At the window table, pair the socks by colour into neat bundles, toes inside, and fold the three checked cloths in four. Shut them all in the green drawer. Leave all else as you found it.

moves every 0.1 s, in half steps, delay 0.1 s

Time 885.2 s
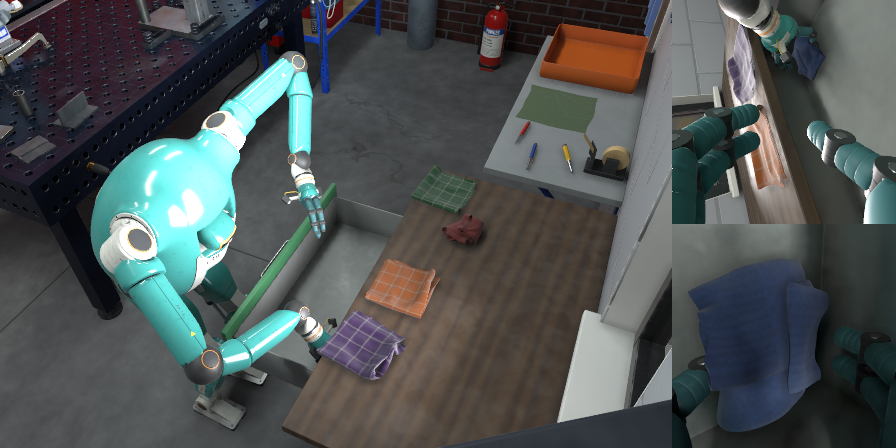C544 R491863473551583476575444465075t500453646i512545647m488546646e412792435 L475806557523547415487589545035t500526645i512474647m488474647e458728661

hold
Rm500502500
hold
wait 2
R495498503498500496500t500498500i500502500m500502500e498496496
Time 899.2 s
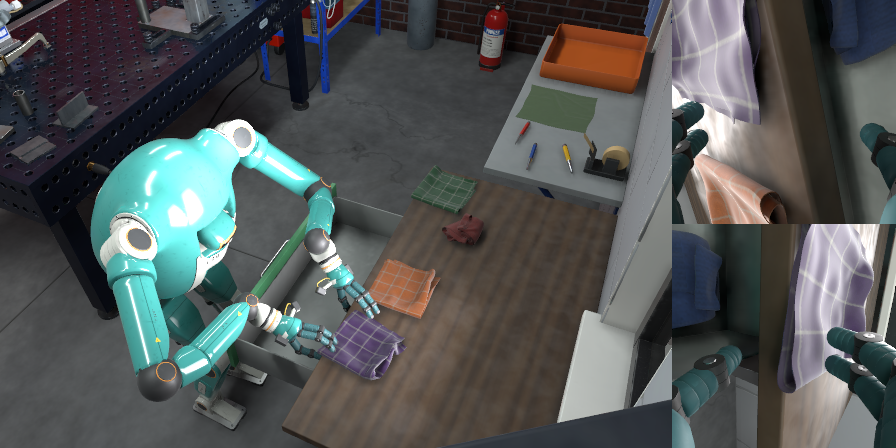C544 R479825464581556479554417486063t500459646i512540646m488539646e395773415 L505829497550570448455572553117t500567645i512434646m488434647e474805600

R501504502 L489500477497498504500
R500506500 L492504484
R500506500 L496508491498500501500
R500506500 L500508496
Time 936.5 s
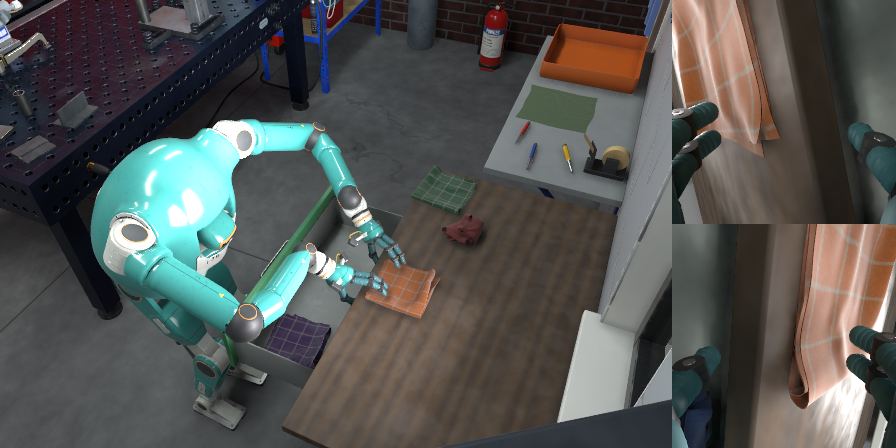C544 R512828509575564486563423488096t500443646i512556647m488556647e436774452 L528829541549564441459577549096t500557646i512444646m488444646e471783644

R498514501 L498512496
R498514501 L498510496
R496514502 L496510497
R498510501 L496508497
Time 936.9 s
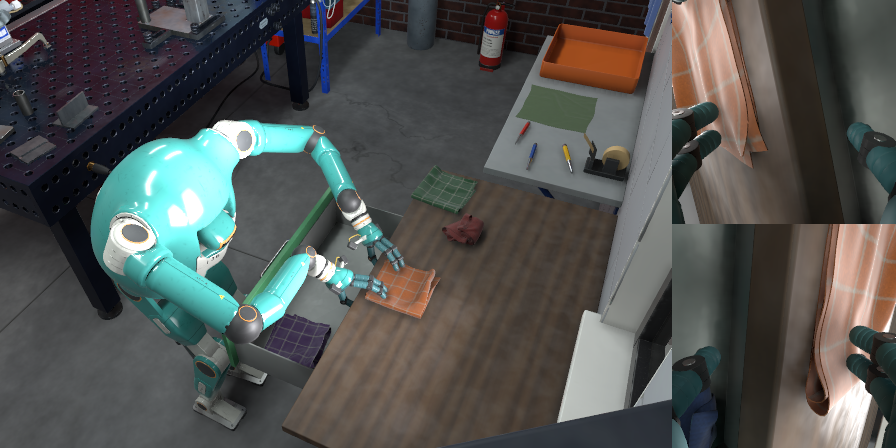C544 R511831509575564486563423488096t500443646i512556647m488556647e435776452 L527832540549564441459577549096t500557646i512444646m488444646e471785643

R498508501 L499506498
L499504498
hold
hold
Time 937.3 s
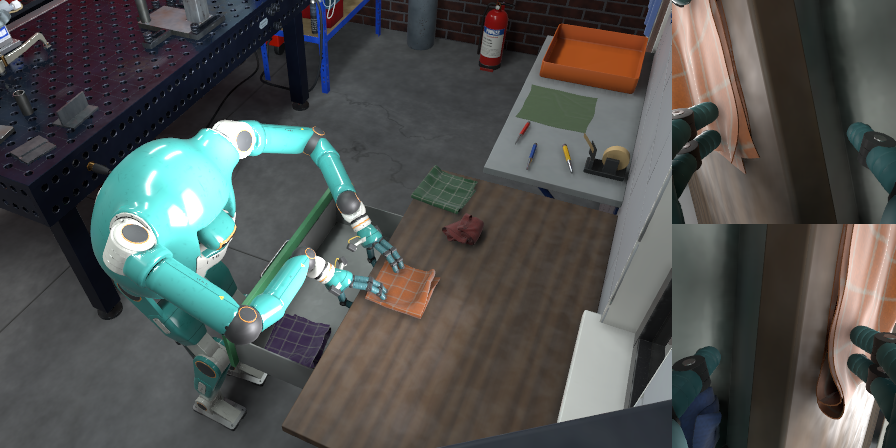C544 R511833509575564486563423488097t500443646i512557647m488557647e435778452 L527833540549564441459577549096t500557646i512444646m488444646e470786642

hold
R500502500m500499500 L500502500
Ri500499500 L500504500
R500502500
hold
Lm500502501
hold
R500502500m500498500 Li500501501m500503501
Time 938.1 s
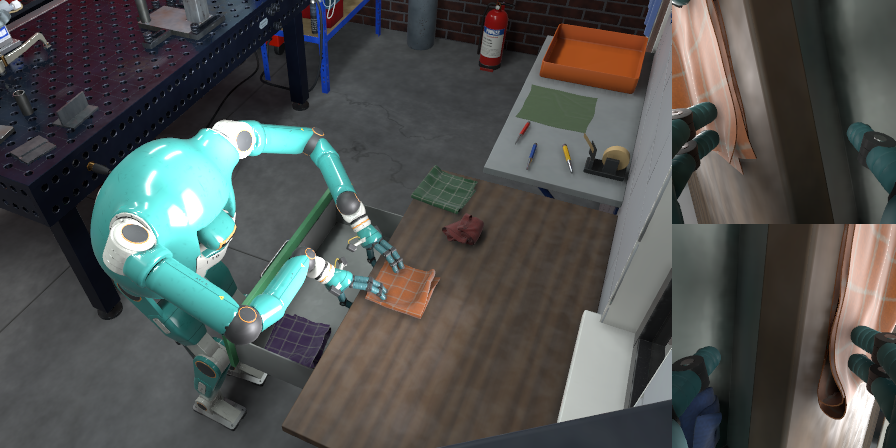C544 R511833509575564486563423488097t500443646i512557647m488557647e435778452 L527833540549564441459577549097t500557646i512443646m488442647e470787642

R500504500i500498500 L500502500
L500504500
Rm500497500 Lm500504500
Ri500497500 Li500502500
Ri500496500m500496500 Lm500505500
Li500503500
Rm500496500 Lm500505501
Ri500496500m500496500 Lm500505501
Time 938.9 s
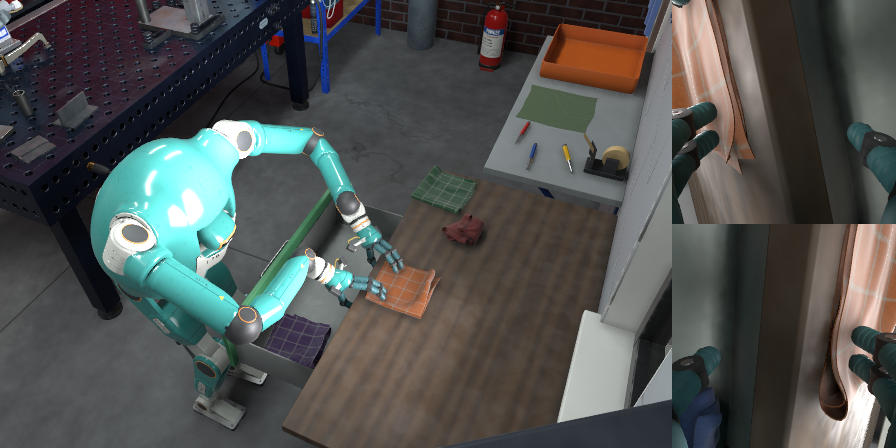C544 R511833509576564486563423488097t500443646i512557646m488557646e435778452 L527833540550564441459577549097t500557646i512443647m488443646e470787642

R496504500 L496504502m500506501
R492504502m500496501 L493504503e501494506
R487504506e502498499 L488504508
R484502508i500495501m500495501 L485504510
R482502509 L483504510i500503501m500507501
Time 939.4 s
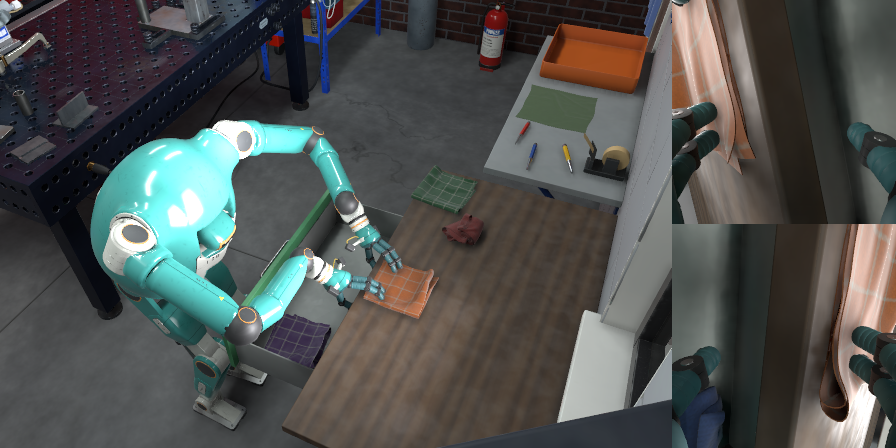C544 R509833510576564486563423488098t500442646i512557646m488558646e435778452 L526833540550564441459577549097t500557646i512443646m488443646e469786644

R480504509 L480504509
R480504509m500495501 L480504509
R480504509i500495501 L483504510i500504500
R480504509 L483504510m500507501
